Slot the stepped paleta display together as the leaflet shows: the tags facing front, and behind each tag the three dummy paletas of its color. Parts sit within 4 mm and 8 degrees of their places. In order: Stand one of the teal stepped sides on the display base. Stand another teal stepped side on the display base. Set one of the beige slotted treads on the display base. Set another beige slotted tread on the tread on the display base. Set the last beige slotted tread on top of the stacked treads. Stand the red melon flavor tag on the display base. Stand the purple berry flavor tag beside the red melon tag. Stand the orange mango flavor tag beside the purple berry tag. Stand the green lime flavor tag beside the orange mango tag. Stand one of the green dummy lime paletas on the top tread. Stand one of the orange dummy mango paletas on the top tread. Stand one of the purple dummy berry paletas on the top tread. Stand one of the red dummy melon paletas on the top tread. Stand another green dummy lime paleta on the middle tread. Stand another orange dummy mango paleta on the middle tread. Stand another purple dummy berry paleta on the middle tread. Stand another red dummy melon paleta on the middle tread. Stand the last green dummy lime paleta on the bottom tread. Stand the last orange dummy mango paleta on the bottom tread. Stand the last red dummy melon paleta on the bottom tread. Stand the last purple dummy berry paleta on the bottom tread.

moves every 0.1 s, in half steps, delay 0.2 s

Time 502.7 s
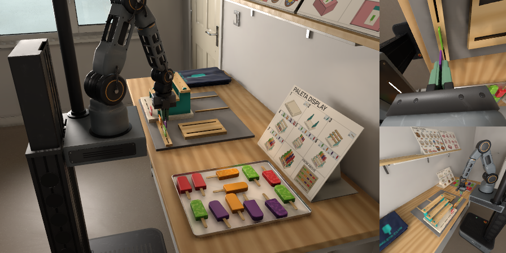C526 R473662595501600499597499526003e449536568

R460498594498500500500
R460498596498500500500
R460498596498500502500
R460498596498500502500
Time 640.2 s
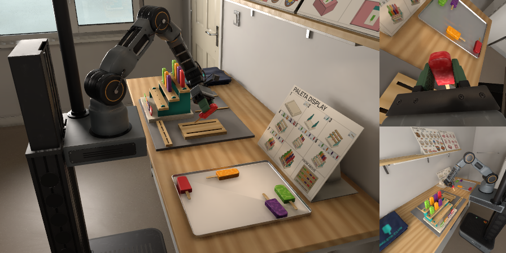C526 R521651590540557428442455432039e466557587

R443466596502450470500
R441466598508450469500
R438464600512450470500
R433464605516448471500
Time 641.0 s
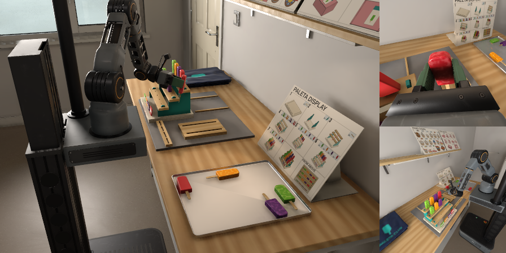C526 R493635635596525488492482402039e437552597

R460496573519470488500
R474512556514478491500
R491524535507488495500
R503530517
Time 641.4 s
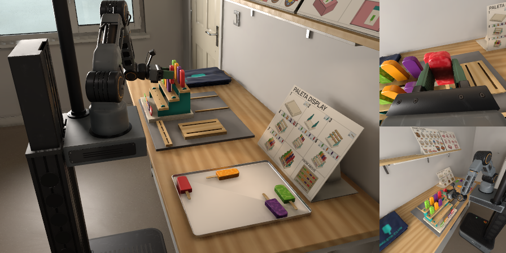C526 R480630655597511520520500402039e429554600

R505520505
hold
hold
hold
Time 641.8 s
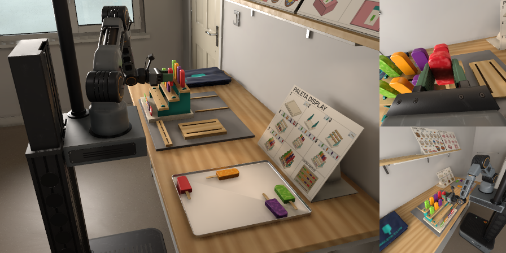C526 R479636660596508526526502403039e429559604

R502504500
R504506501
R504508501
R504508501
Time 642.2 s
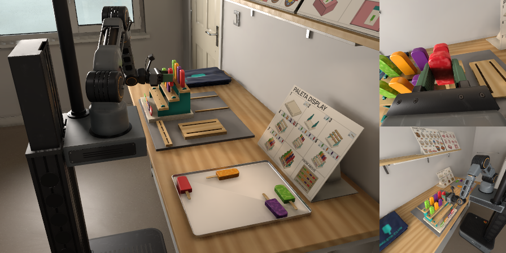C526 R479636660596508526525502403039e429559605

R502506500
R500506500
R500506500
R500506500
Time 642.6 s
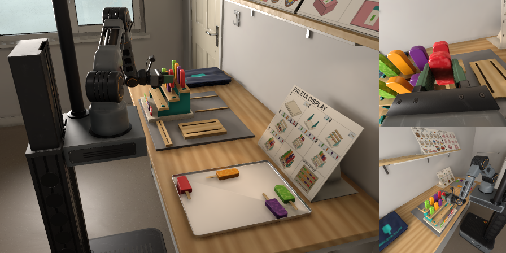C526 R480638660596508526525502403039e430561606

R500508500
R500510500
R500510500
R500508500
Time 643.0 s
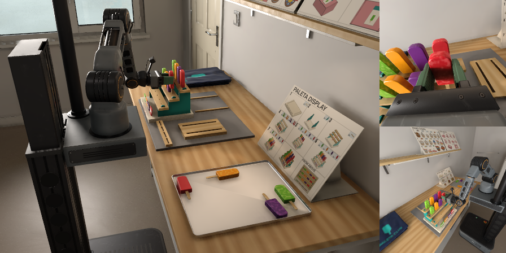C526 R480639661596508526525502403039e430562606

hold
hold
R500500498
hold
R500502500
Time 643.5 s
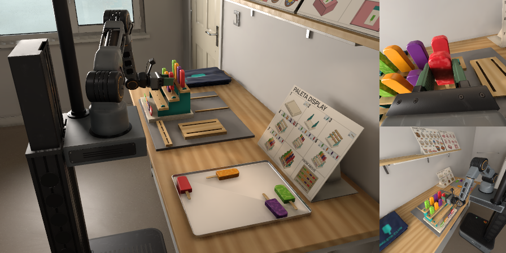C526 R480641661596508526525502403039e430563607

R500512500
R500524500
R500530500
R500530500
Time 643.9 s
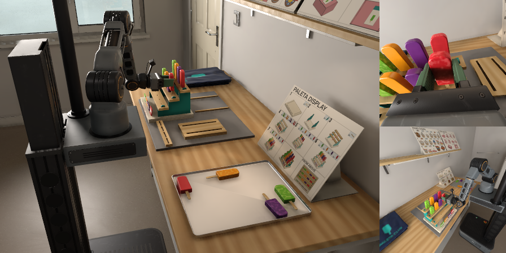C526 R480643661596508525525502403039e430564608

R500524500
R500518500500500498510
R500510498500500500509
hold
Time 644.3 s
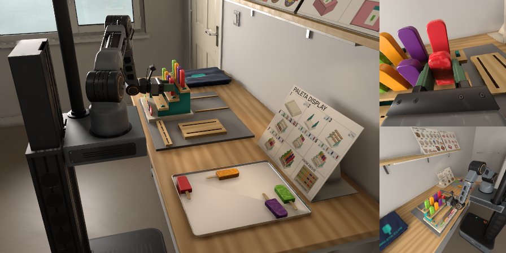C526 R480649661596508525525502403039e430569611

hold
R500500500
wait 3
R481494494
R461486490
